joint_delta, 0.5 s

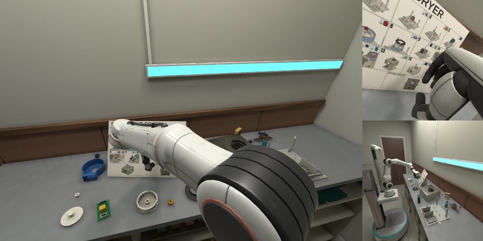R joints -27 4 106 -64 76 64, 581 119 132, -2 -8 -100, 75 -66 4, 13, tips 24 42 155, 25 91 157, 9 62 106, -14 58 94, -31 56 85. Torso joints 413. Base. Camera 30 135 649, 86 -21 -47, -24 -97 0

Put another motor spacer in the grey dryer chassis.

R385600388485571543499i500500500m500500500r500500499l500500500 B500500500
